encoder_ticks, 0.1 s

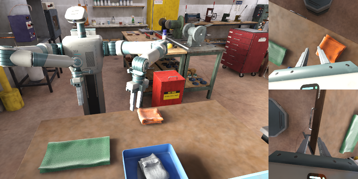R joints 104 18 -102 129 -104 82 22, 495 -21 923, 33 0 -94, 94 0 33, 40. L joints 103 46 -101 89 103 -84 -106, 668 301 963, 3 -10 -99, -55 83 -10, 39. Torso joints 643. Base. Camera 1407 147 1499, -86 17 -49, 20 98 0
3227,2256,883,3513,870,2985,2300,40,3224,2573,897,3057,3215,1097,847,39,643,0,0,2048

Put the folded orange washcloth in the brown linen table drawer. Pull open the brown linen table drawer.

3211,2194,860,3552,791,3023,2409,40,3204,2619,919,3037,3225,1088,653,39,643,0,0,2048
